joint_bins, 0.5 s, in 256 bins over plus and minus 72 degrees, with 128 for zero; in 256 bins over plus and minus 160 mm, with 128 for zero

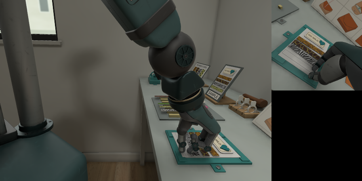R joints -57 8 130 15 23, 273 374 874, -27 1 -96, 77 61 -21, 0, tips 15 37 124, 16 57 125, 6 44 74. Torso joints 519. Base. Camera 361 48 1107, -58 77 -28, 80 61 2

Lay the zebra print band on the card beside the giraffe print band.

128 130 126 129 128 0 128 128 128 128 128 128 128 128 128 128 128 128 128
